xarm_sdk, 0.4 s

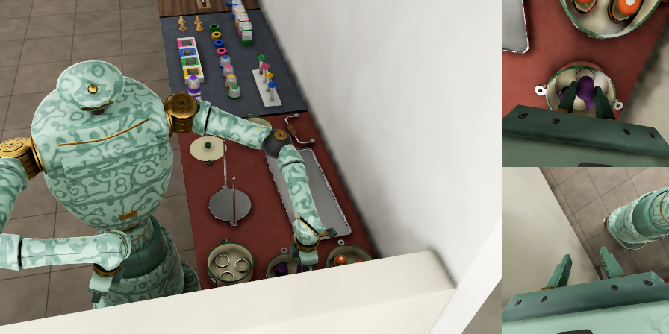R 430 -147 988, -17 -29 -94, -85 52 0, 53. L 543 435 860, 0 1 -100, 96 -29 0, 31. Base. Camera 1200 -96 2134, -62 32 -71, 45 89 2
right.set_servo_cartesian([429.8, -147.1, 987.5, -179.8, -19.9, -121.3])
right.set_gripper_position(413)
left.set_servo_cartesian([543.2, 435.3, 859.6, -179.7, -0.7, 73.0])
left.set_gripper_position(242)
base.move(0.0, 0.0, 0.0)

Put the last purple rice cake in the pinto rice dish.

right.set_servo_cartesian([430.0, -147.1, 987.5, -179.8, -19.9, -121.3])
left.set_servo_cartesian([542.2, 435.6, 823.1, -179.7, -0.7, 73.0])
left.set_gripper_position(236)
